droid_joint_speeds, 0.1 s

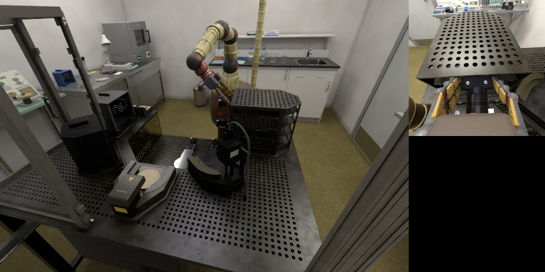R joints -10 12 53 45 44 81 -111, 636 299 487, -22 66 -72, 95 31 0, 78. Torso joints 251. Base. Camera 1482 682 882, -69 -46 -55, -54 84 -4

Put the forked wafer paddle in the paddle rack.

[0.00, 0.01, 0.00, -0.01, 0.00, 0.00, 0.00, 0.21, 0.000, 0.000, 0.000, 0.00]
